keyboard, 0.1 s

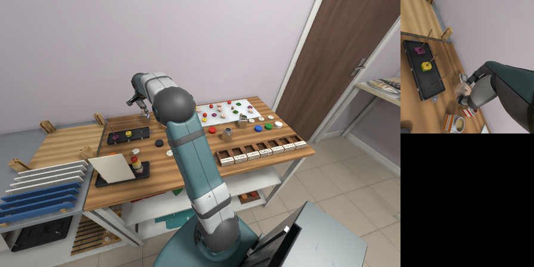R -310 489 692, 11 99 9, -67 1 74, 15, tips 16 25 124, 16 66 125, 7 44 63. Base. Head -42 44. Camera 1521, 0 69 72, 100 0 0

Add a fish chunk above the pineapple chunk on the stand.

> a22 r5 s6 q2 x14
